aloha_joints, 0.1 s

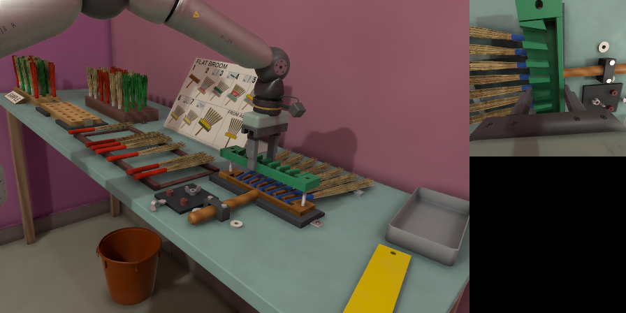R joints -22 56 -4 58 4 66 70, 681 231 87, 0 0 -100, -78 -62 0, 57. Torso joints 534. Camera 513 -521 373, 13 93 -34, 99 -11 8
[-0.383, 0.984, -0.075, 1.010, 0.063, 1.148, 1.214, 0.52, 0.534]

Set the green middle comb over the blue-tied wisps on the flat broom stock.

[-0.382, 0.994, -0.075, 1.020, 0.063, 1.128, 1.213, 0.43, 0.534]
